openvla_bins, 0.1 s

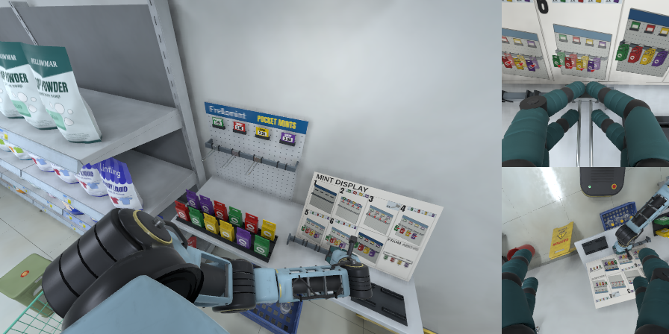R 348 115 125, 0 76 64, -70 -46 54, 112, tips 19 -66 131, 19 66 131, -19 66 131, -19 -66 131. L 324 322 674, 28 19 94, 91 27 -32, 0, tips 19 8 131, 19 -8 131, -19 -15 131, -19 15 132. Base. Head 45 40. Camera 762, 0 -77 -64

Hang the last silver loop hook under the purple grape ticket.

128 128 128 128 128 128 255 128 128 128 128 128 128 128 128 128 128 128 128 128 123 124 128 128 128 1 128 128 128 128 128 128 128 128 128 128 128 128 128 128 128 128 128
